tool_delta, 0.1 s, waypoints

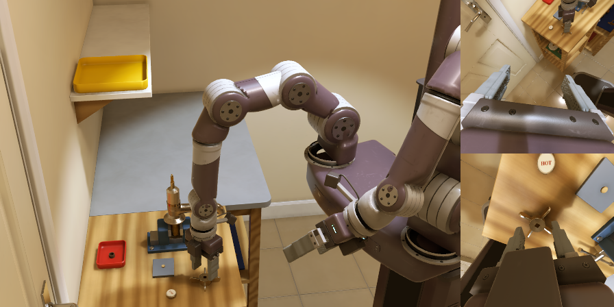R -67 1043 1116, 0 100 0, -74 0 68, 52. L 152 721 828, -62 74 25, 68 36 63, 94. Base. Camera 1871, 0 52 86, 100 0 0

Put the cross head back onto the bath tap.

R501500500499500501500 L500500500500500500500 B500500500
